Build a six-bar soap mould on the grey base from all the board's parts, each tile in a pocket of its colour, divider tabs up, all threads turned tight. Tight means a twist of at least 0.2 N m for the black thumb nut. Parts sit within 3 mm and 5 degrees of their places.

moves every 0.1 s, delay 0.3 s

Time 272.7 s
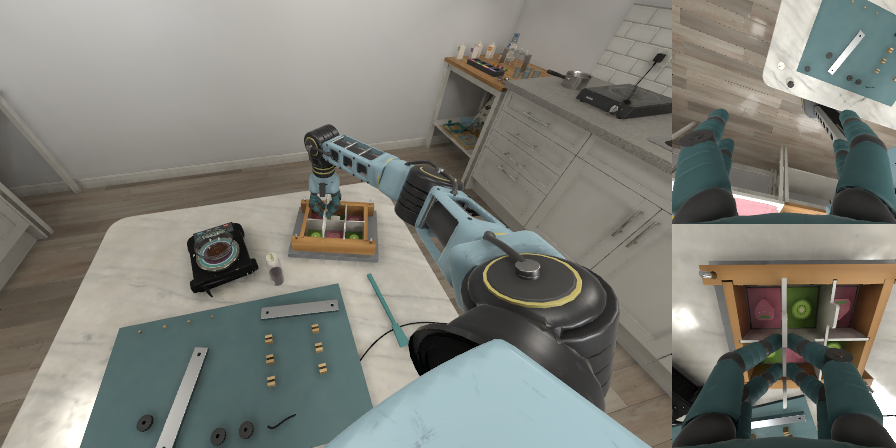C545 R490633398501600500600499493000t519493630i519508630m481507631r481493630e538572338 L378542222500600500585500553112t519566631i519434631m481434631r481566631e399522158 E457546

R501500499
hold
hold
hold
R501503499
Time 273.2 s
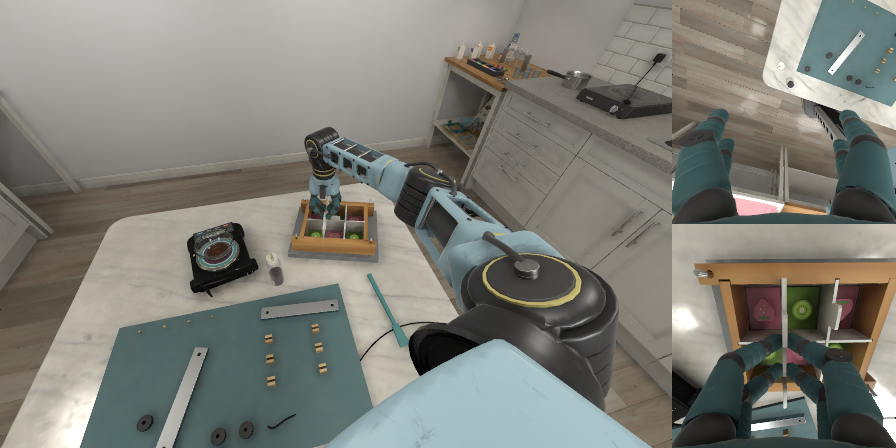C545 R490634398501600500600499493000t519493630i519508630m481507631r481493630e538572338 L378542222500600500585500553112t519566631i519434631m481434631r481566631e399522158 E457546

R501507498
R501511498
R501512499
R501511499
R501509499
hold
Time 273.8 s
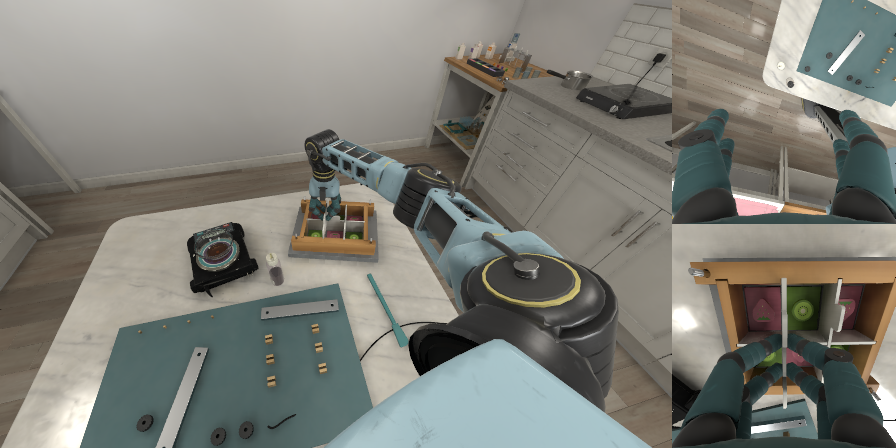C545 R490636398501600500600499493000t519493630i519508630m481507631r481493630e537573338 L378542222500600500585500553112t519566631i519434631m481434631r481566631e399522158 E457546

hold
R501500499
hold
hold
R501504499
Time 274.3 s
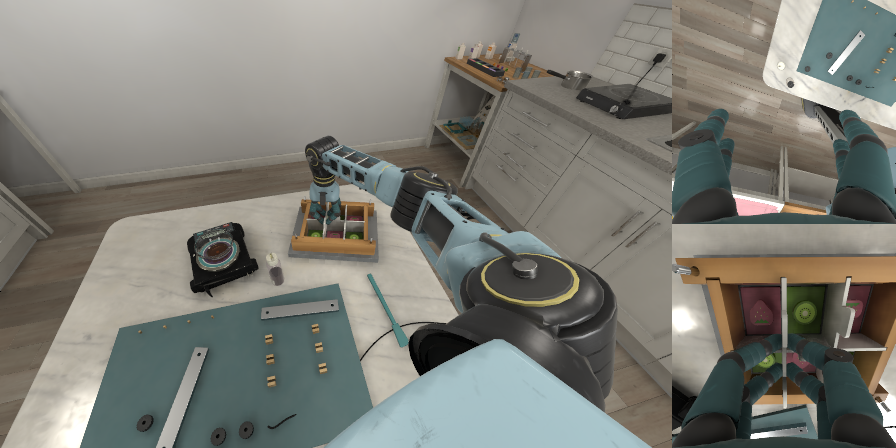C545 R490640398501600500600499493000t519493630i519508630m481507631r481493630e536574337 L378542222500600500585500553112t519566631i519434631m481434631r481566631e399522158 E457546

R501509499
R501512499
R501511499
R501507499
hold
hold
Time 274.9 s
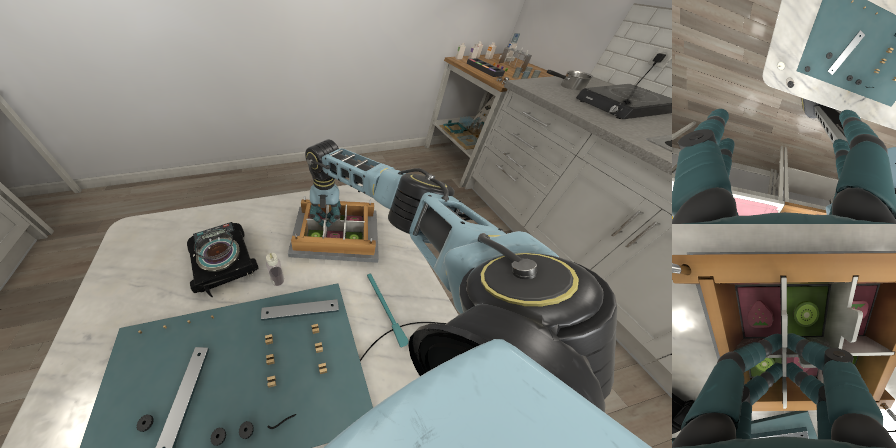C545 R490643398501600499600499493000t519493630i519508630m481507631r481493630e535575337 L378542222500600500585500553112t519566631i519434631m481434631r481566631e399522158 E457546

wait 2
Rt500510495i500483491m500483491r500516492
Rt500503499i500494498m500494498r500505498
Rt500499500i500501500m500501500r500499500
Rt500497500i500503500m500503500r500497500
Rt500496500i500504500m500504500r500496500
hold
Rm500503500
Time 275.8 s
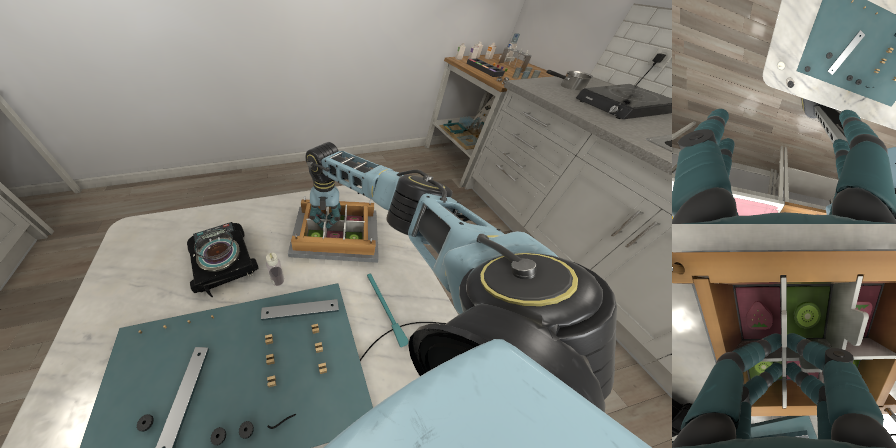C545 R490644398501600500600499493002t519492631i519509631m481509631r481491631e534575337 L378542222500600500585500553112t519566631i519434631m481434631r481566631e399522158 E457546

Rt500498500i500502500r500498500
hold
Rt500498500m500501500r500498500
Ri500501500
hold
hold
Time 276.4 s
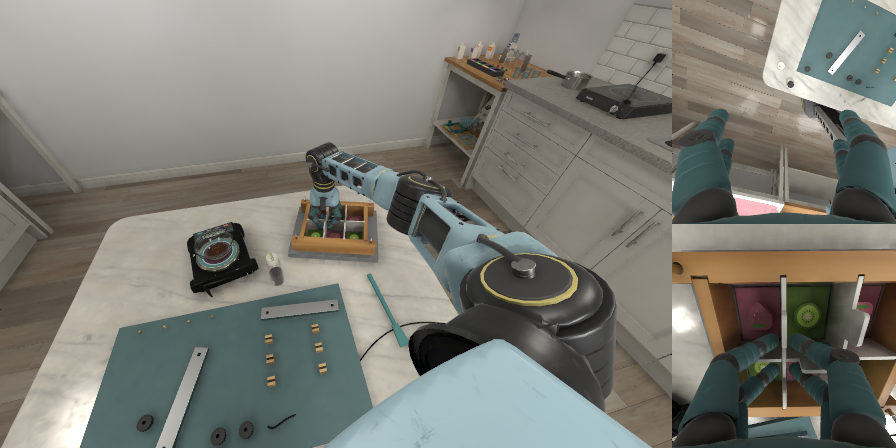C545 R490644398501600500600499493011t519487631i519513631m481513631r481487631e534575337 L378542222500600500585500553112t519566631i519434631m481434631r481566631e399522158 E457546

hold
R501489499t500496500i500504500m500505500r500496500
R500478497500498501500t500484500i500516500m500517500r500484500
R498467488500492501500t500484500i500517500m500517500r500484500
R496462477500483501500t500488500r500487500
R494469462500473500500
R492480451500465500500
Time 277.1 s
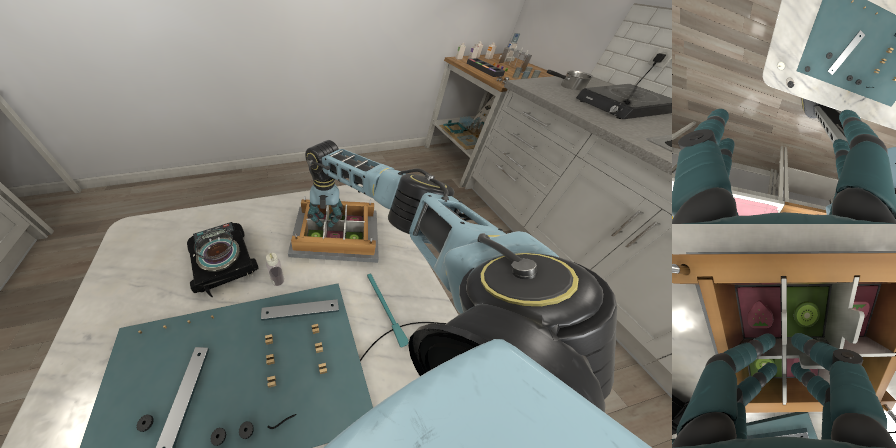C545 R490642398501600500600499493022t519481631i519518631m481519631r481482631e536574337 L378542222500600500585500553112t519566631i519434631m481434631r481566631e399522158 E457546

R490490443500459500500
R489495441499457500500
R488497441499456500500
R488499441498456500500
R488500440499456500500
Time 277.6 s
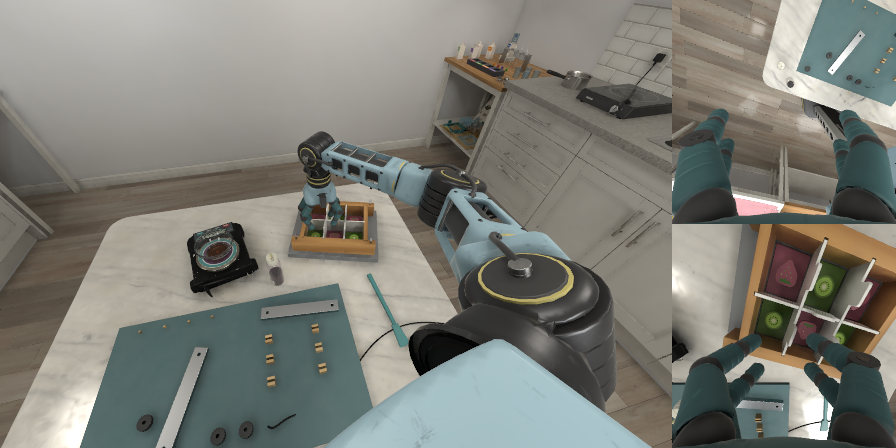C545 R487631383500600501595500530046t519469631i519531631m481531631r481469631e549572337 L378542222500600500585500553112t519566631i519434631m481434631r481566631e399522158 E457546

R488501440499457500500
R488502441499457500500
R488504441499456500500
R488510441499456500500
R489516442499457500500
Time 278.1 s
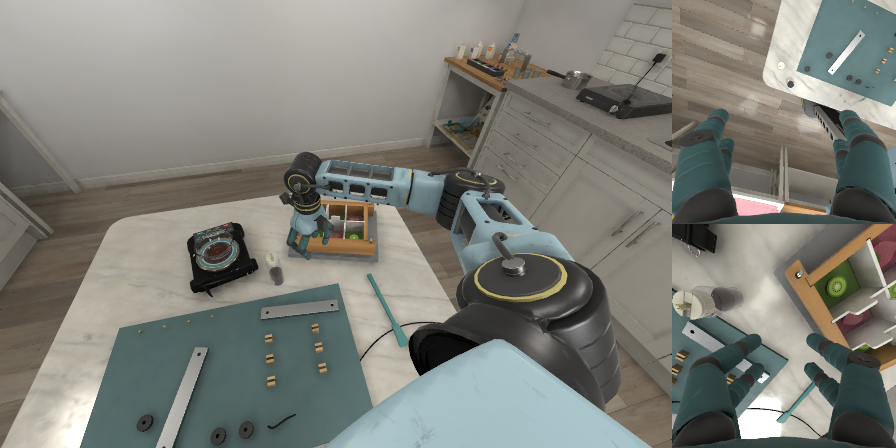C545 R482630359500600501560499580047t519469631i519531631m481531631r481469631e555572336 L378542222500600500585500553112t519566631i519434631m481434631r481566631e399522158 E457546

R491526451499463500500
R492533461499471500500
R496533475499482500500
R498528487
R500518495
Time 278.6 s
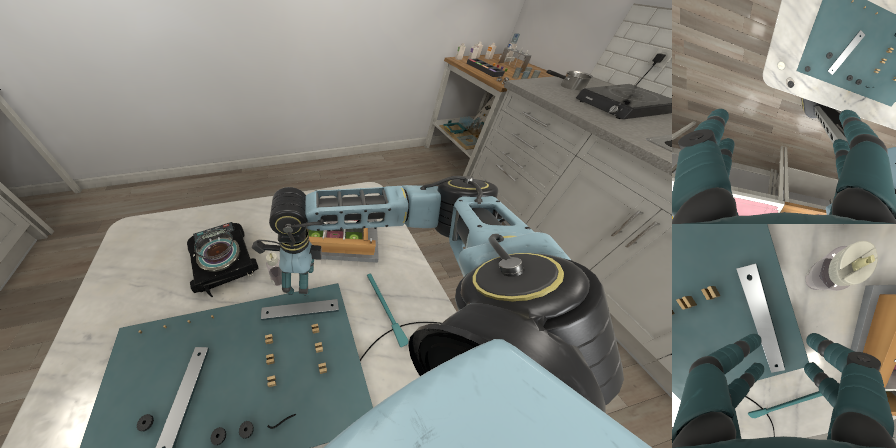C545 R477635336500600501503499600047t519469631i519531631m481531631r481469631e553576335 L378542223500600500585500553112t519566631i519434631m481434631r481566631e399522158 E457546

hold
hold
hold
hold
R502505500
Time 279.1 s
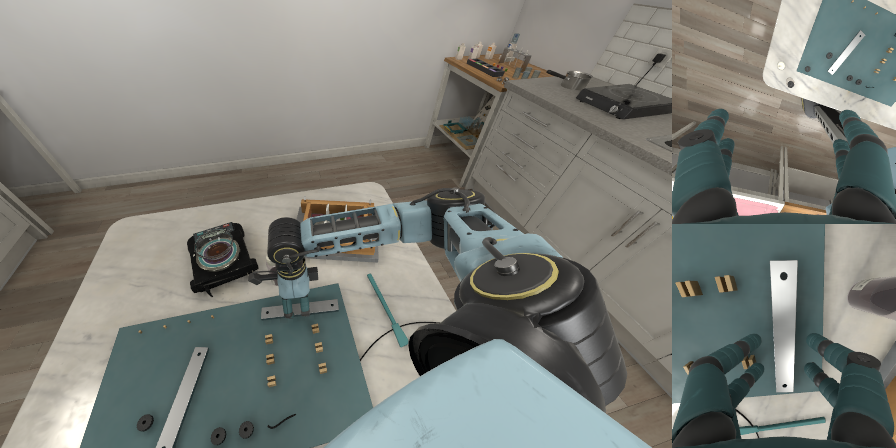C545 R475646330500600500488500599047t519469631i519531631m481531631r481469631e551580334 L378542222500600500585500553112t519566631i519434631m481434631r481566631e399522158 E457546

R502511500
R502517500
R501520499
R501518499
R501514500
R501509499
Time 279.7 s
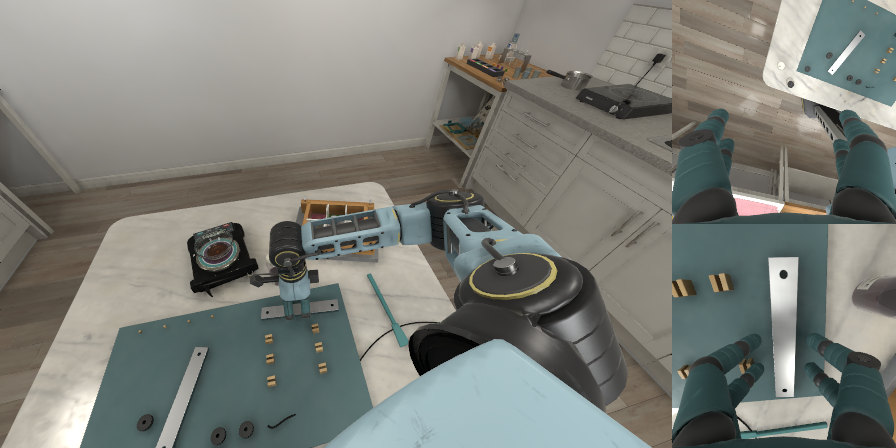C545 R475649330500600500488500599047t519469631i519531631m481531631r481469631e551581333 L378542223500600500585500553112t519566631i519434631m481434631r481566631e399522158 E457546

hold
hold
R501500500
hold
hold
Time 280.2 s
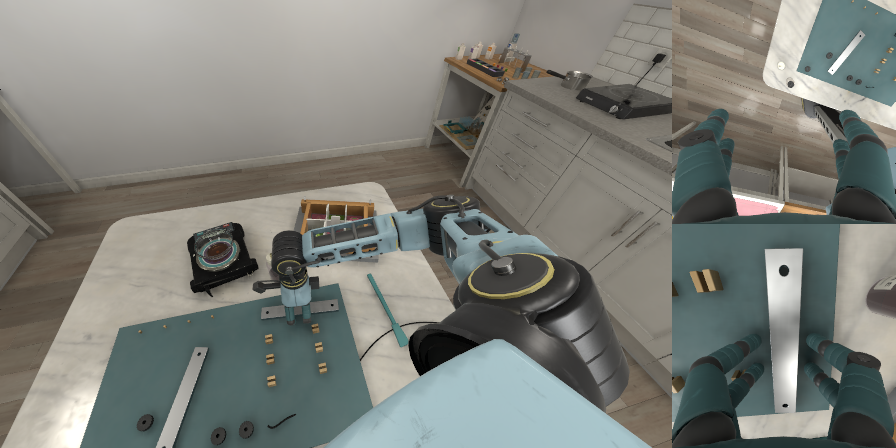C545 R475654330500600500488500599047t519469631i519531631m481531631r481469631e550583332 L378542222500600500585500553112t519566631i519434631m481434631r481566631e399522158 E457546

Rt500505500i500495500m500495500r500505500
hold
Rt500505500i500495500m500495500
Rt500505500i500495500m500495500r500505500
Rt500505500i500495500m500495500r500505500
Rt500505500i500495500m500495500r500505500
Rt500505500i500495500m500495500r500505500
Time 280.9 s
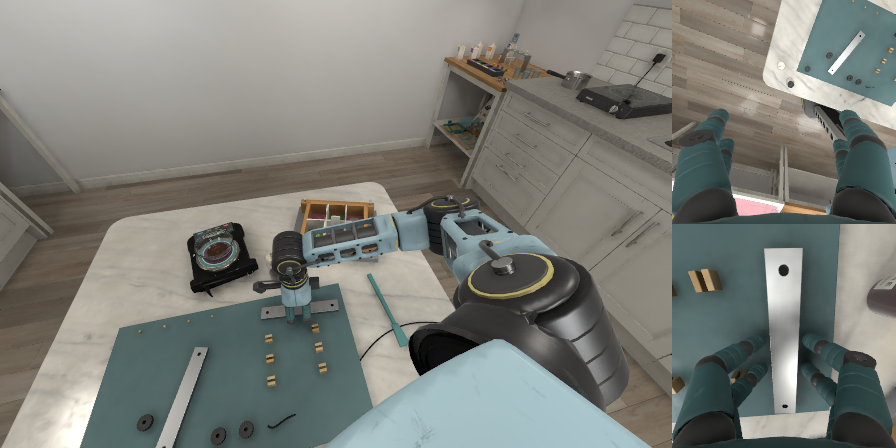C545 R475654330500600500488500599037t519474631i519527631m481527631r481473631e550583332 L378542222500600500585500553112t519566631i519434631m481434631r481566631e399522158 E457546

Rt500505500i500495500m500495500r500505500
Rt500501500i500499500m500499500r500501500
Rt500507497i500488496m500488496r500511496
Rt500514495i500477491m500477491r500521492
Rt500519492i500470486m500470486r500528487
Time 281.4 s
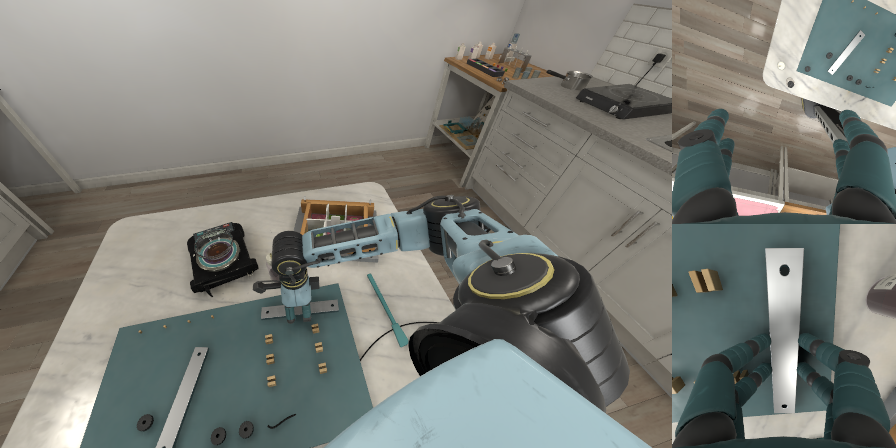C545 R475654330500600500488500599027t519479631i519522632m481522632r481479631e550583333 L378542223500600500585500553112t519566631i519434631m481434631r481566631e399522158 E457546

hold
Ri500472487m500472487
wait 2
R501487500
R501474500
R504453504500503500500
R508437509500507500500
R516430520500516500500
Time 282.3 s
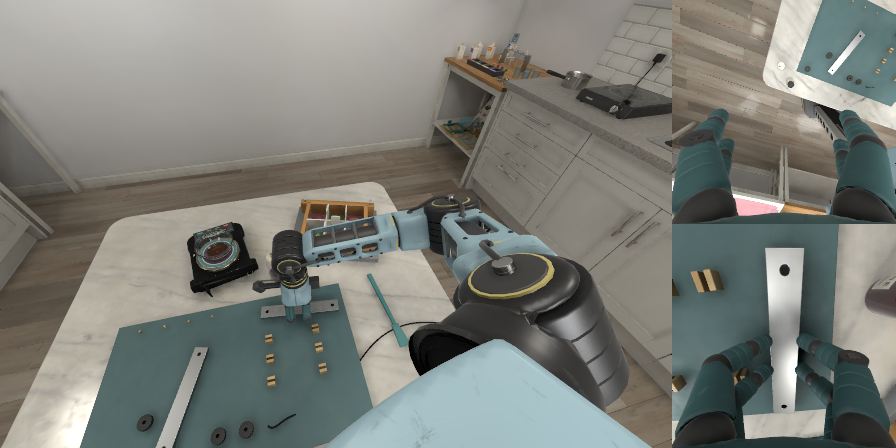C545 R475653330500600500488500599024t519481630i519521631m481520631r481480631e551582332 L378542222500600500585500553112t519566631i519434631m481434631r481566631e399522158 E457546

R524433530500524500500
R532447540500532499500
R537462546500536499500
R539477550500539499500
R540488550500540500500
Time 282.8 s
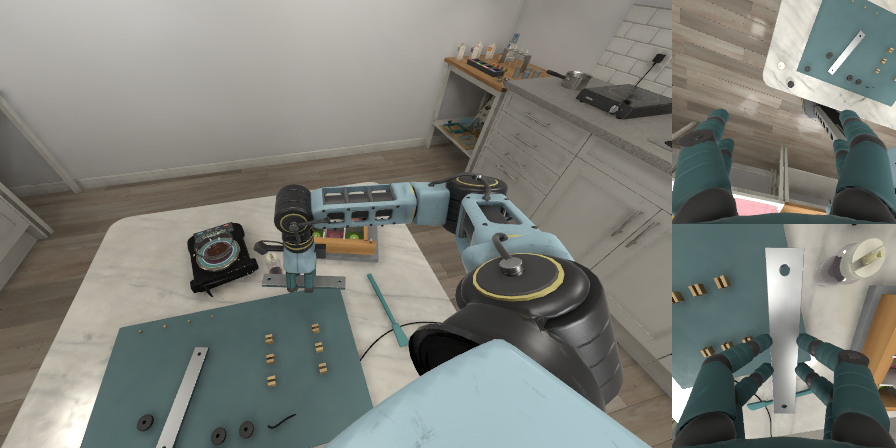C545 R481628337499600500507500600024t519481630i519521631m481520631r481480631e557573335 L378542222500600500585500553112t519566631i519434631m481434631r481566631e399522158 E457546

R540495550500540500500
R540498550500539500500
R540498550501539500500
R539498550501539500500
R539500550501539500500
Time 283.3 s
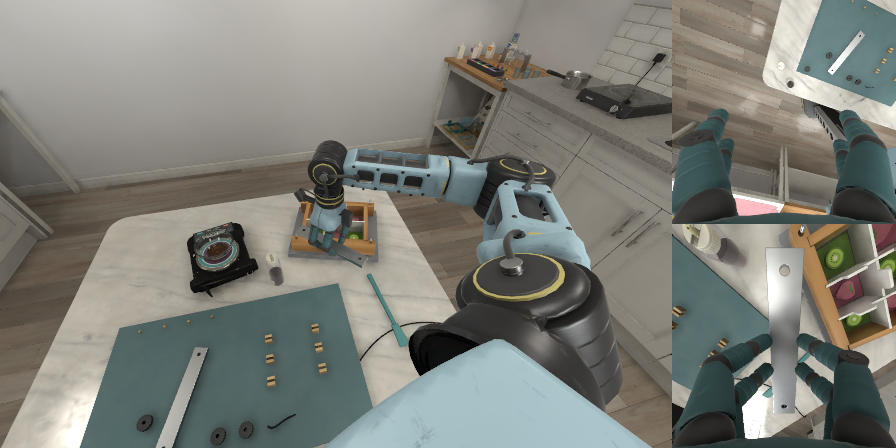C545 R496621358500600500559500581024t519481630i519521631m481520631r481480631e568564333 L378542222500600500585500553112t519566631i519434631m481434631r481566631e399522158 E457546

R539501550501539499500
R540504550501539499500
R539508548501539500500
R535517543501535500500
R529525536501529500500
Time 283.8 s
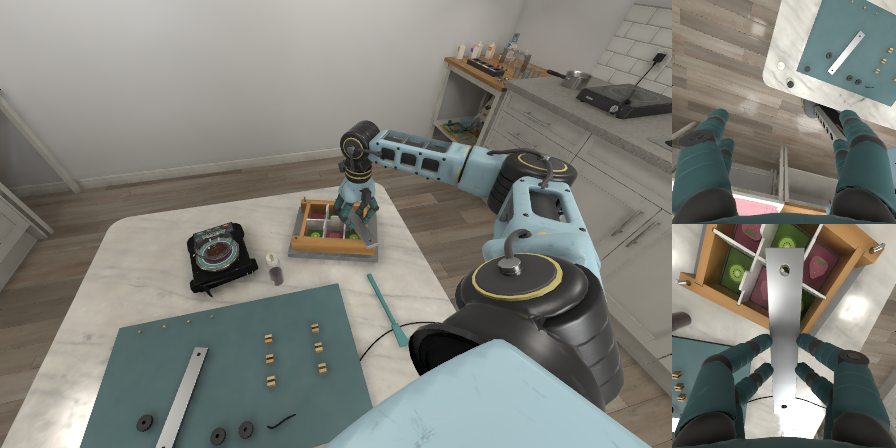C545 R512621379500600500593500537024t519481630i519521631m481520631r481480631e572561331 L378542222500600500585500553112t519566631i519434631m481434631r481566631e399522158 E457546

R519528523501519499500
R509526511
R503518503
hold
hold
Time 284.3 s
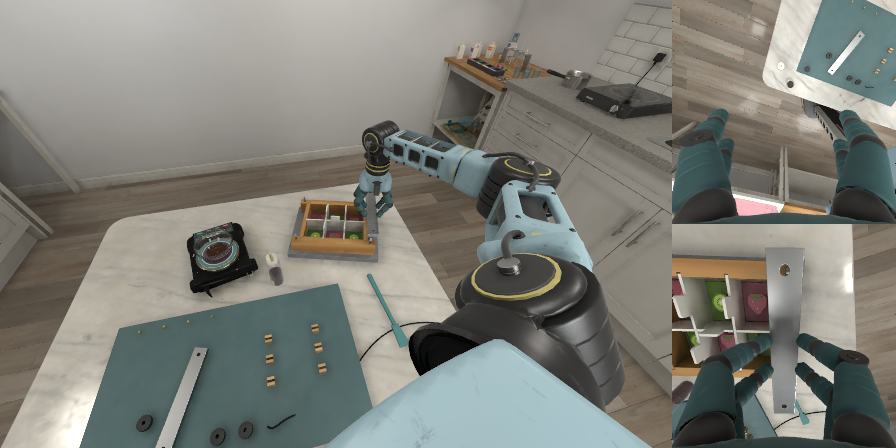C545 R524630394500600499600500495024t519481630i519521631m481520631r481480631e569564332 L378542222500600500585500553112t519566631i519434631m481434631r481566631e399522158 E457546

hold
hold
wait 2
R500498498
R499498498
hold
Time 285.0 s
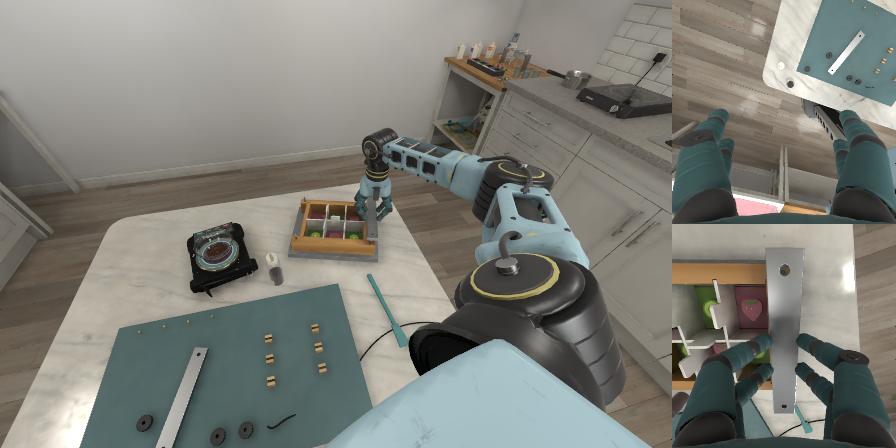C545 R525633395500600500600500494024t519481630i519521631m481520631r481480631e568566333 L378542222500600500585500553112t519566631i519434631m481434631r481566631e399522158 E457546

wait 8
R501500499
R501501499
R501502498
R500503498
R500504499
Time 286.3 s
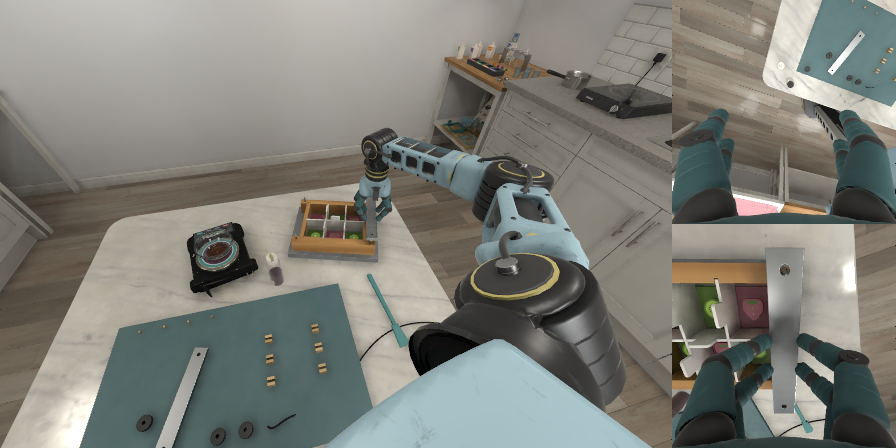C545 R524633395500600500600500494024t519481630i519521631m481520631r481480631e568566333 L378542222500600500585500553112t519566631i519434631m481434631r481566631e399522158 E457546

R500505499
R500504499
hold
hold
hold
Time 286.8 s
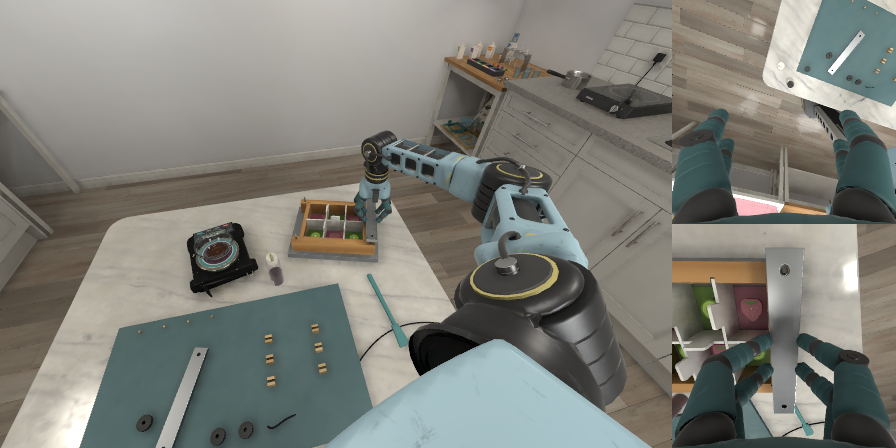C545 R524635395500600500600500494024t519481630i519521631m481520631r481480631e568566333 L378542222500600500585500553112t519566631i519434631m481434631r481566631e399522158 E457546

hold
R501503499
R501508499
R501510499
R500510498
hold
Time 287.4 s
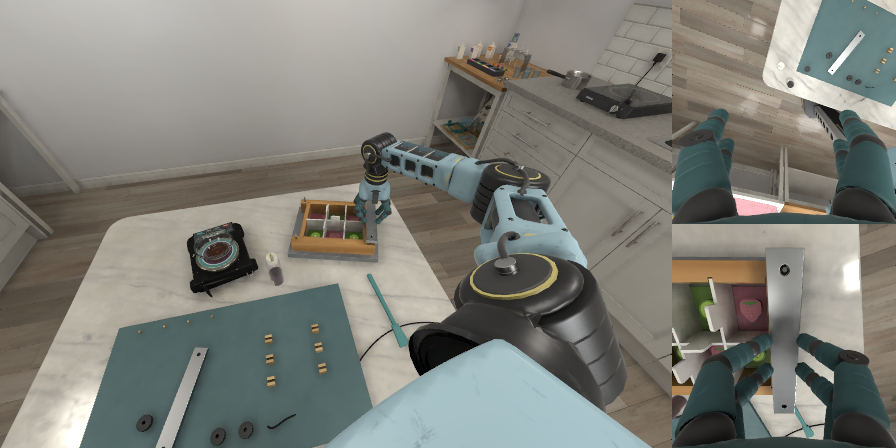C545 R524636395500600500600500494024t519481630i519521631m481520631r481480631e567567333 L378542222500600500585500553112t519566631i519434631m481434631r481566631e399522158 E457546

hold
hold
hold
hold
R500499499t500509497i500485495m500485495r500514495
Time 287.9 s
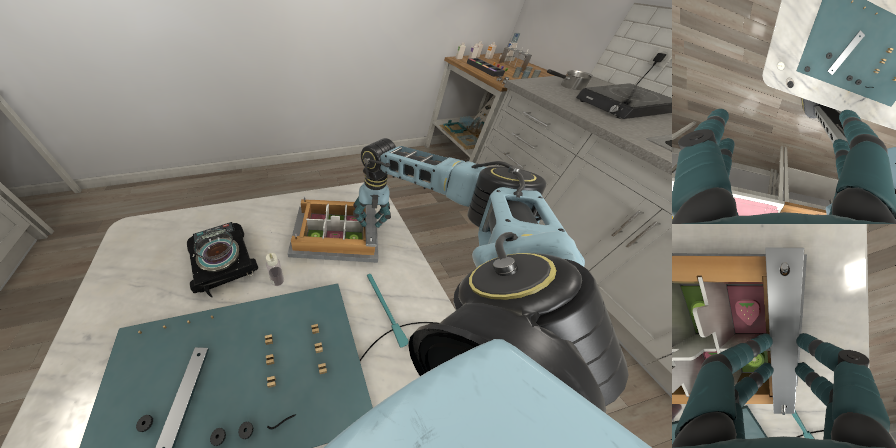C545 R524640395500600500600500494024t519481630i519521631m481520631r481480630e567568332 L378542222500600500585500553112t519566631i519434631m481434631r481566631e399522158 E457546

Rt499500500i500499500m500499500r500500499
Rt500498500i500502500m500502500r500498500
Rt500496500i500504500m500504500r500496500
Rt500496500i500504500m500504500r500496500
Rt500497500
Rt500498500i500502500m500503500
Rt500498500r500498500
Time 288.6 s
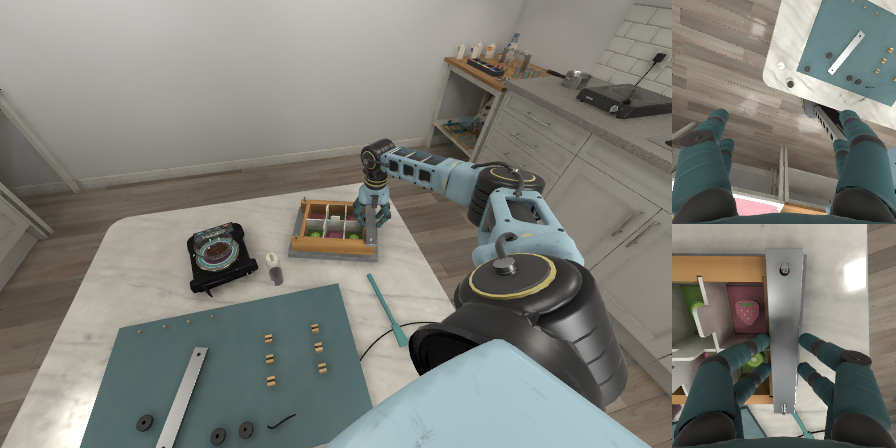C545 R524640395500600500600500494031t518477631i519524631m481523631r481477631e567568333 L378542222500600500585500553112t519566631i519434631m481434631r481566631e399522158 E457546

Ri500501500
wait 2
R501490499
R500479498
R496464493500501500500
R490454486
R481453476
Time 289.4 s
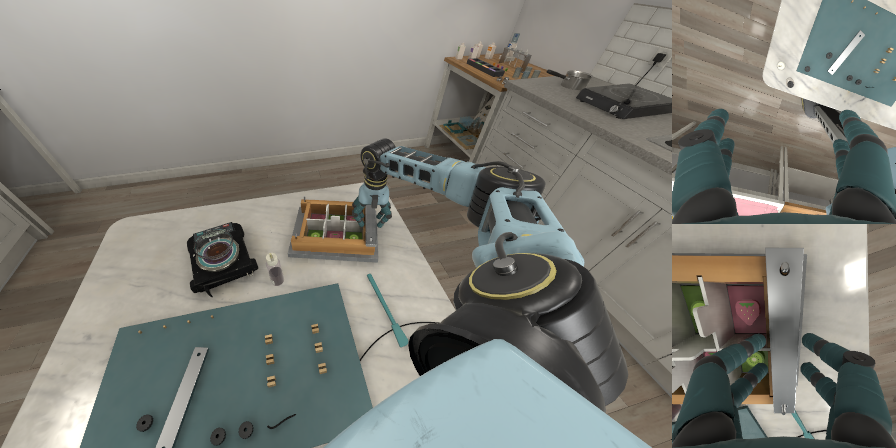C545 R524639395500600500600500494037t518473631i519527631m481527631r481473631e567568333 L378542222500600500585500553112t519566631i519434631m481434631r481566631e399522158 E457546

R472459467499501501500
R464470459
R460480455499501500500
R458489452499501500500
R457495450
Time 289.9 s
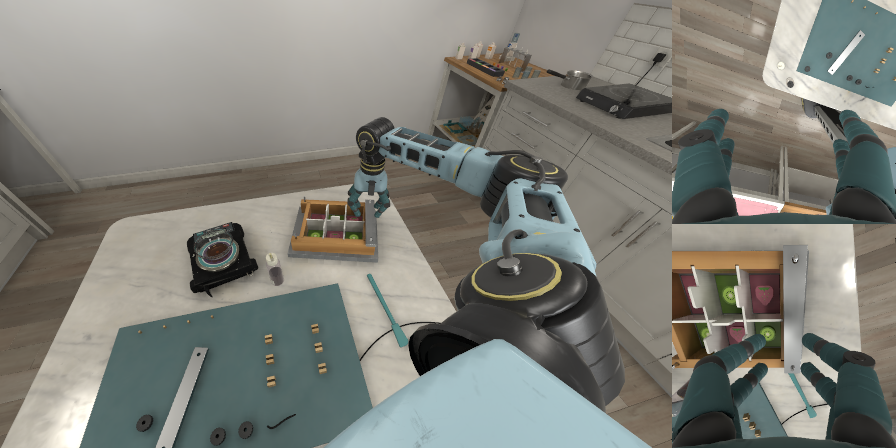C545 R519623389500600501600500493037t518473631i519527631m481527631r481473631e571563332 L378542222500600500585500553112t519566631i519434631m481434631r481566631e399522158 E457546

R456497449499501500500
R457498450
R460498453499502500500
R464497459e480508507
R472495467e482506506
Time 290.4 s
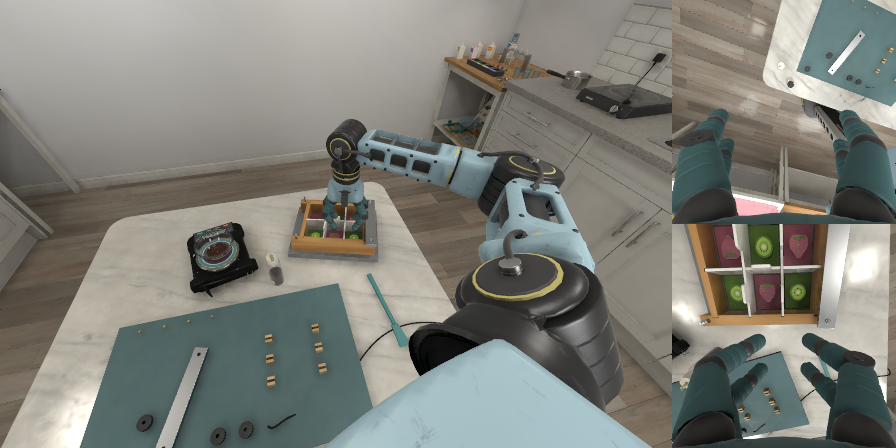C545 R502618370500600501600500492037t518473631i519527631m481527631r481473631e569564333 L378542223500600500585500553112t519566631i519434631m481434631r481566631e399522158 E457546

R480494477
R490495487
hold
hold
hold
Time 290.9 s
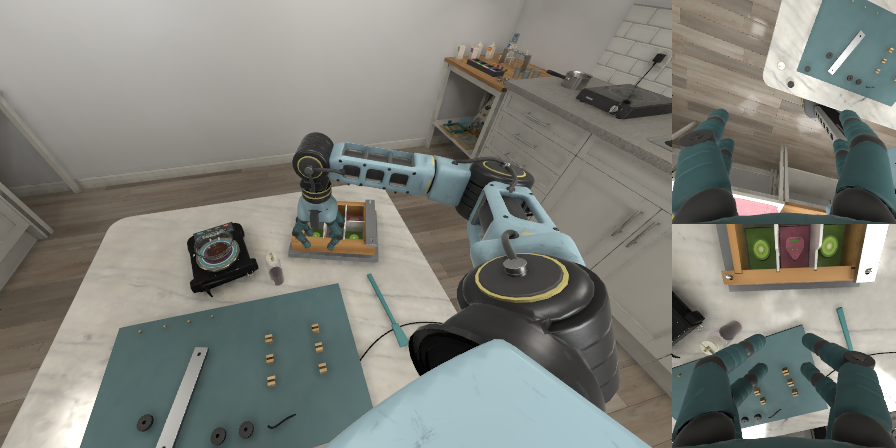C545 R488617354500600500599500490037t518473631i519527631m481527631r481473631e562567335 L378542222500600500585500553112t519566631i519434631m481434631r481566631e399522158 E457546

R500500499
hold
B500501504
B499503517
B499505535
B498507550
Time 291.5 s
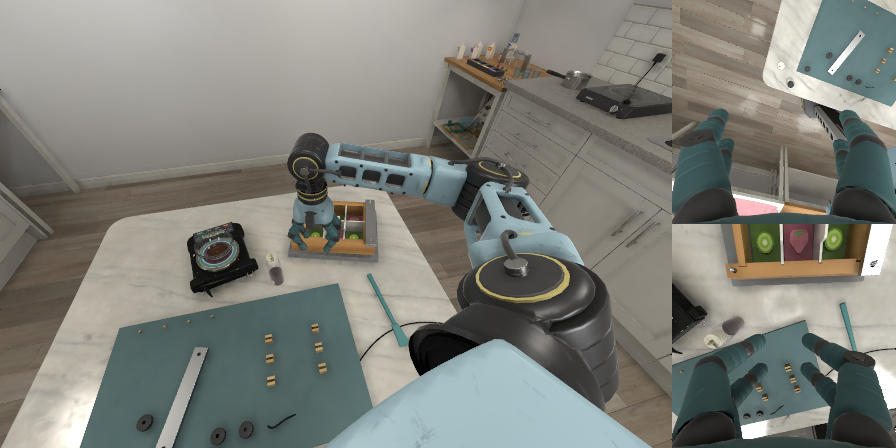C545 R486616353500600500599500490037t518473631i519527631m481527631r481473631e561567336 L378542222500600500585500553112t519566631i519434631m481434631r481566631e399522158 E457546

B498509560
B498510563
B498509561
B498508552
B498506539
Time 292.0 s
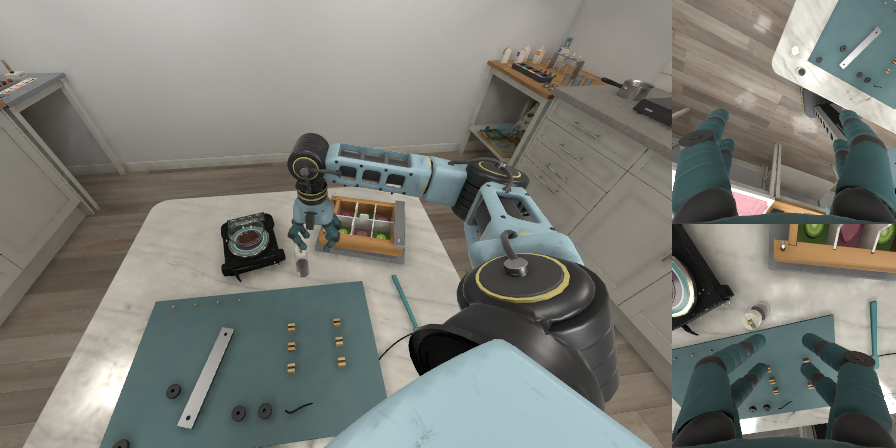C545 R486616353500600500599500490037t518473631i519527631m481527631r481473631e561567335 L378541222500600500585500553112t519566631i519434631m481434631r481566631e399522158 E457546

B499503521
hold
hold
hold
hold
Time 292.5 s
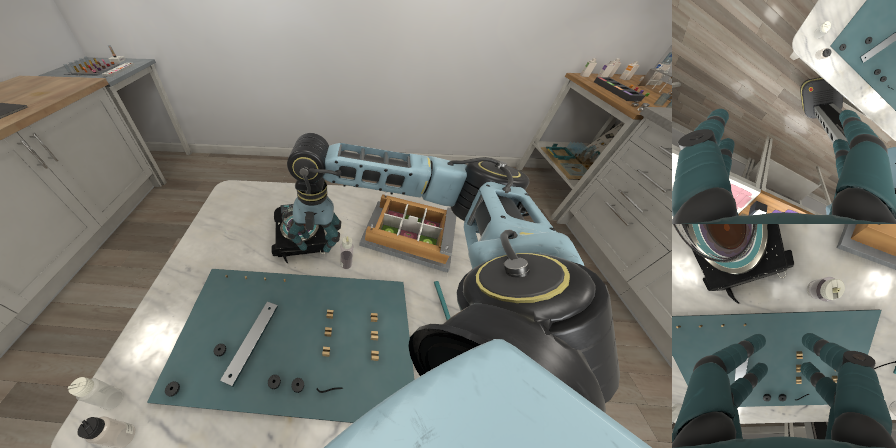C545 R487616353500600500599500490037t518473631i519527631m481527631r481473631e561567336 L378542223500600500585500553112t519566631i519434631m481434631r481566631e400522159 E457546

hold
hold
hold
hold
hold
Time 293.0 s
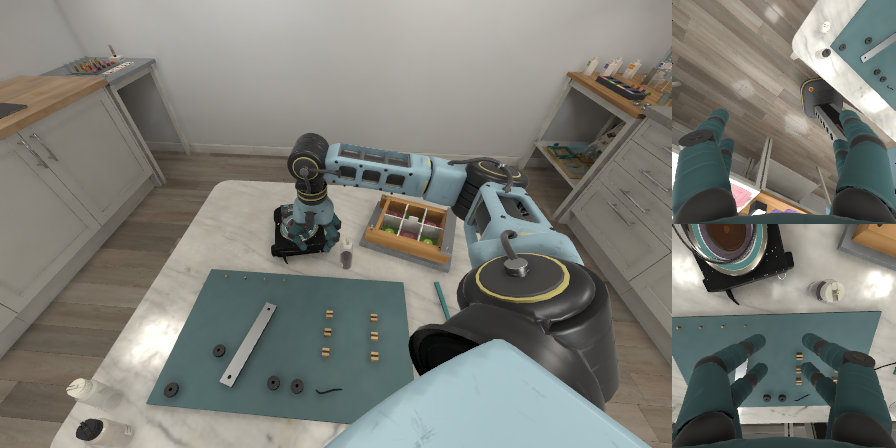C545 R486616353500600500599500490037t518473631i519527631m481527631r481473631e561567335 L378542222500600500585500553112t519566631i519434631m481434631r481566631e399522158 E457546

R499492497t500495501i500505500m500504500r500496501
R495484492500501500500
R483483479500503500500t500496500i500504500r500496500
R471487466500506500500
R462492456500508500500
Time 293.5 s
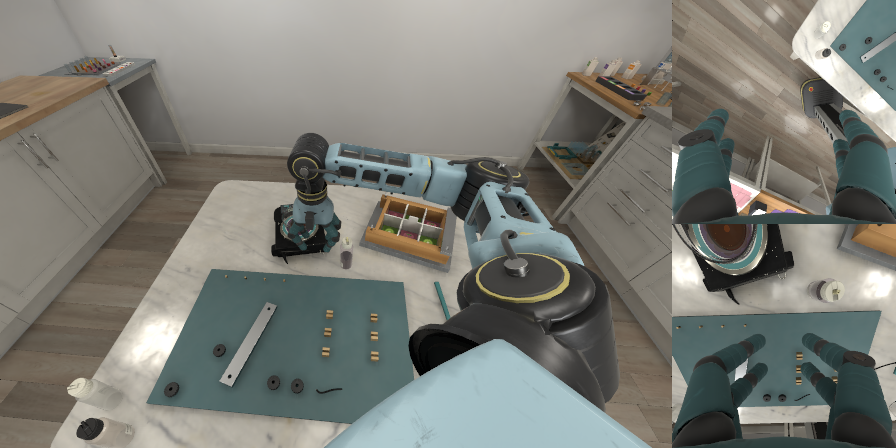C545 R486616353500600500599500490039t518473631i519527631m481528631r481473631e561567336 L378542222500600500585500553112t519566631i519434631m481434631r481566631e399522158 E457546

R457495452500508500500
R456498450500508500500e453510504
R456501450500508500500e450506502
R457508450500508501500e451506499
R459516452500508501500
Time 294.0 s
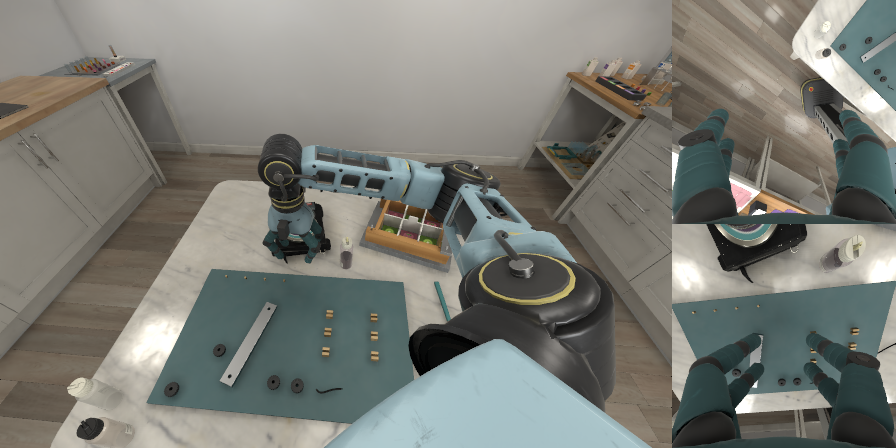C545 R475611340500600500598500482046t518469631i519531631m481531631r481469631e550570338 L378542223500600500585500553112t519566631i519434631m481434631r481566631e399522158 E457546

R463528457500507501500
R468538462500507501500
R475549470
R482556478500504501500
R490558486
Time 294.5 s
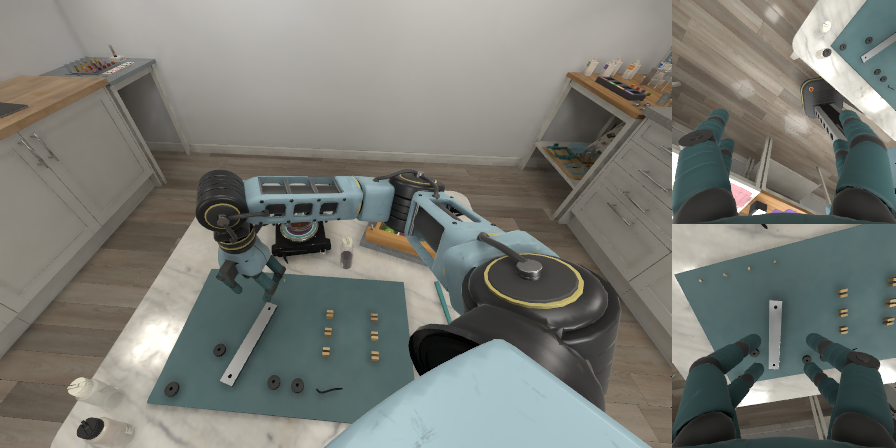C545 R457615320501600500596500471047t518469631i519531631m481531631r481469631e530574337 L378542222500600500585500553112t519566631i519434631m481434631r481566631e400522158 E457546

R496555492
R499544496
R501533499
R502519500
hold
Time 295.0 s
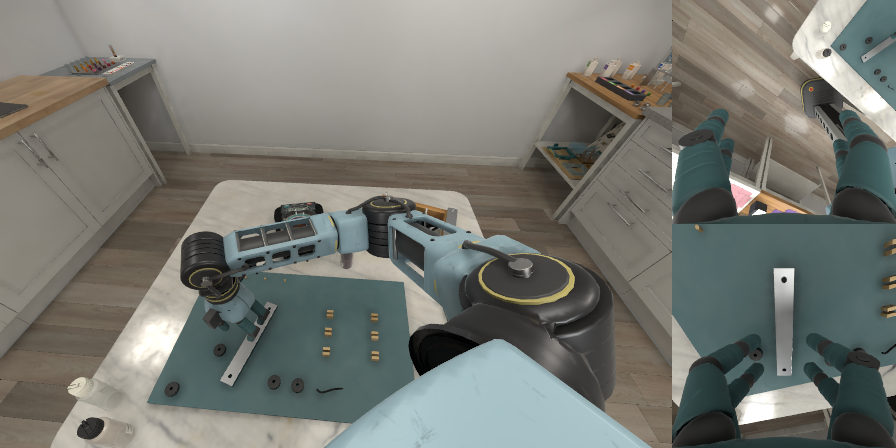C545 R449637311501600500594499466047t518469631i519531631m481531631r481469631e522583331 L378542222500600500585500553112t519566631i519434631m481434631r481566631e400522158 E457546

hold
hold
hold
hold
hold
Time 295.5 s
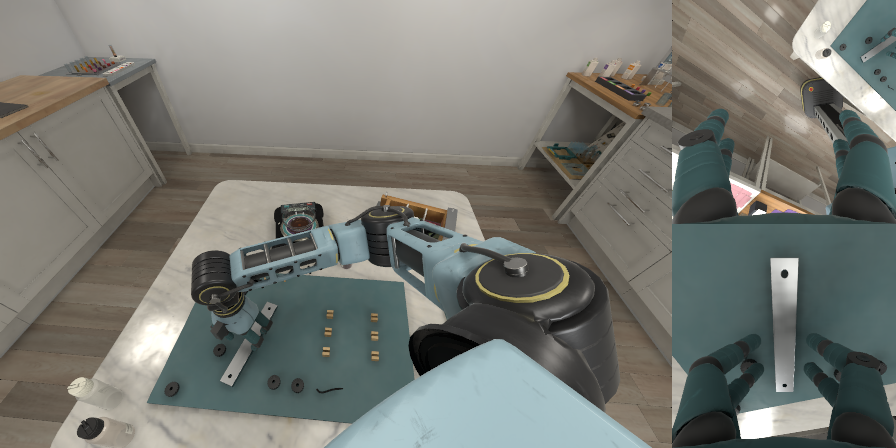C545 R449646311500600500594500466047t518469631i519531631m481531631r481469631e523586330 L378542222500600500585500553112t519566631i519434631m481434631r481566631e400522158 E457546

R502500501
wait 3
R502505501
R503511501
R503517500
R502519500
R501518500
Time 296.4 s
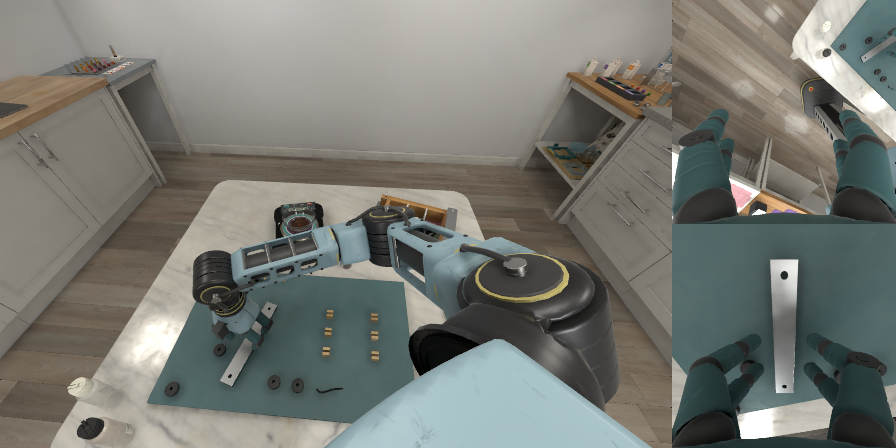C545 R449646311500600500594500466047t518469631i519531631m481531631r481469631e523586330 L378542222500600500585500553112t519566631i519434631m481434631r481566631e400522158 E457546

R501514500
R501509500
hold
hold
hold
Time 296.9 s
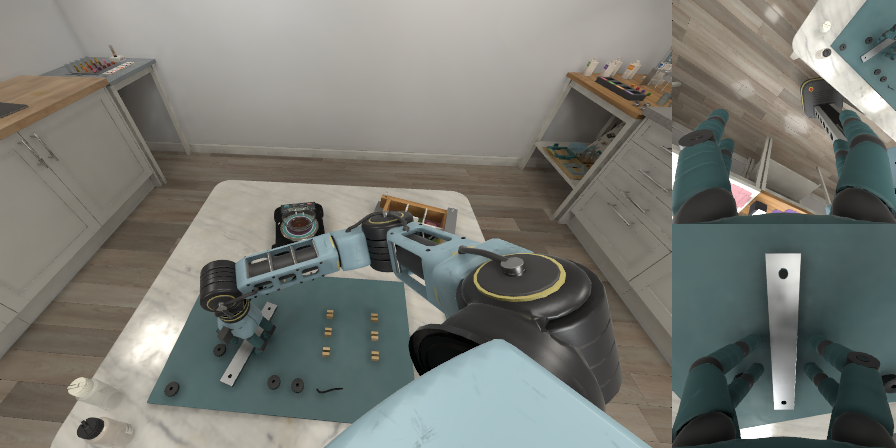C545 R449653311500600500594500466047t518469631i519531631m481531631r481469631e523588328 L378542222500600500585500553112t519566631i519434631m481434631r481566631e400522158 E457546

hold
Rt500505500i500495500m500495500r500505500
hold
Rt500505500i500495500m500495500
Rt500505500i500495500m500495500r500505500
Rt500505500i500495500m500495500r500505500
